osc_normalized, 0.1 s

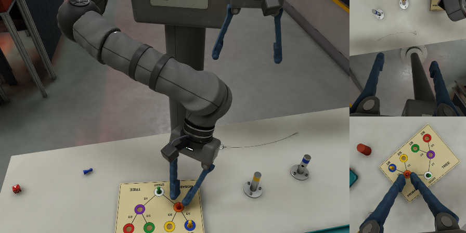R 615 108 41, 38 -13 -92, -29 -96 2, 14. L 358 212 265, 0 0 -100, 6 -100 0, 124. Camera 931 179 634, -68 -17 -72, -21 98 -3

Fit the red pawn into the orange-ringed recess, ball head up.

[-0.041, 0.013, 0.083, 0.000, 0.000, 0.000, 0.77, 0.000, 0.000, 0.000, 0.000, 0.000, 0.000, -1.00]
